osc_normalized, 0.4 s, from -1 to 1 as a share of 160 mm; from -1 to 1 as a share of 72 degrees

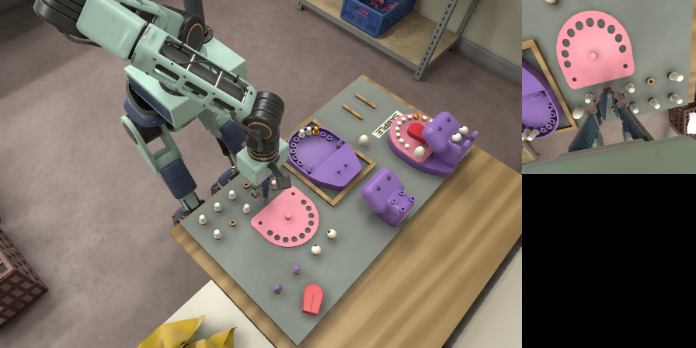R 422 -93 53, 0 0 -100, 0 -100 0, 12. Base. Camera 741 -418 865, -38 38 -85, 70 71 0

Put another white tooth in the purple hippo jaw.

[-0.005, 0.083, 0.184, 0.000, 0.000, 0.000, 1.00, 0.000, 0.000, 0.000]
